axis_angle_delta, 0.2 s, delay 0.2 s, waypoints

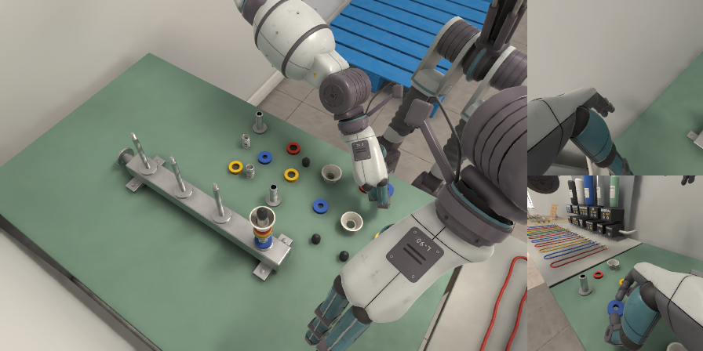R 403 92 38, -31 34 -89, 74 68 0, 15, tips 24 32 134, 26 82 135, 9 54 82. L 729 242 323, 0 0 -100, -100 0 0, 119, tips 21 13 152, 30 -130 154, 6 -130 154. Base. Camera 900 271 794, -35 -43 -83, -77 64 -2

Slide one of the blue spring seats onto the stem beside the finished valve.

right position: 6.8 -4.8 4.6; rotation: 0.00 -0.01 -1.00 7.4; gripper: 0.1; thumb: 0.0 0.6 -0.3; index: 0.1 -0.7 -0.3; middle: 0.0 0.2 -0.2
left position: 0.0 0.0 0.0
base: 0.0 0.0 0.0
